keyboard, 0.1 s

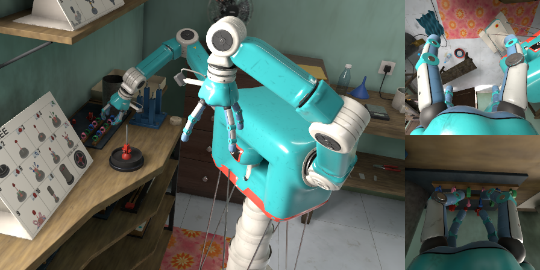R -301 776 1436, -46 89 8, -72 -32 -62, 42, tips 0 -28 123, 28 0 123, 0 28 123, -28 0 123. L 70 419 759, 0 100 0, -52 0 86, 126, tips 0 73 123, 73 0 123, 0 -73 123, -73 0 123. Base. Camera 1679, 5 49 87, 99 -10 0

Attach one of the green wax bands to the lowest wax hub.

R> a3 f5 w3 e1
